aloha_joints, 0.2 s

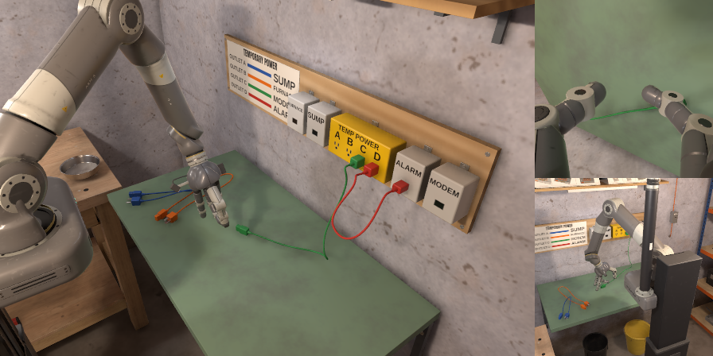R joints -28 51 2 107 -61 54 -27, 520 110 121, 7 -53 -84, 15 84 -52, 41, tips 0 -33 176, 30 125 157, 0 31 178, -30 125 157. Torso joints 984. Camera 150 -733 887, 44 70 -57, 84 -54 -1
[-0.497, 0.886, 0.037, 1.870, -1.056, 0.937, -0.474, 0.27, 0.000, -0.033, 0.176, 0.030, 0.125, 0.157, 0.000, 0.031, 0.178, -0.030, 0.125, 0.157, 0.984]

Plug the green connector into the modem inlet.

[-0.394, 0.895, 0.089, 1.803, -0.940, 1.003, -0.575, 0.27, 0.000, -0.034, 0.175, 0.030, 0.124, 0.158, 0.000, 0.032, 0.178, -0.030, 0.125, 0.157, 0.984]
